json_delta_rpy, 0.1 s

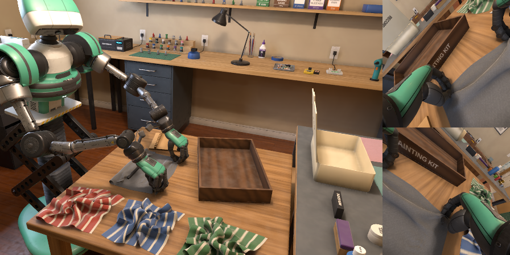R 637 -180 753, 1 0 -100, 99 11 1, 5, tips 16 39 122, 23 58 124, 6 59 124, -10 42 58, -21 41 53. L 635 32 753, 0 -1 -100, -99 11 0, 4, tips 16 -38 122, 23 -56 124, 6 -58 124, -9 -40 59, -21 -40 53. Base. Camera 1040 -1003 1425, -29 86 -42, 94 34 4

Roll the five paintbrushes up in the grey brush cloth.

{"right": {"grip": 0.11, "thumb": {"thumb_x": 0.0, "thumb_y": -1.2, "thumb_z": 0.2}, "middle": {"middle_x": 0.0, "middle_y": 1.5, "middle_z": 0.8}, "little": {"little_x": -0.5, "little_y": -0.9, "little_z": 1.7}}, "left": {"grip": 0.09, "index": {"index_x": 0.9, "index_y": -0.9, "index_z": 0.5}, "ring": {"ring_x": -0.9, "ring_y": -0.1, "ring_z": 1.3}, "little": {"little_x": -0.3, "little_y": 1.0, "little_z": 1.2}}}
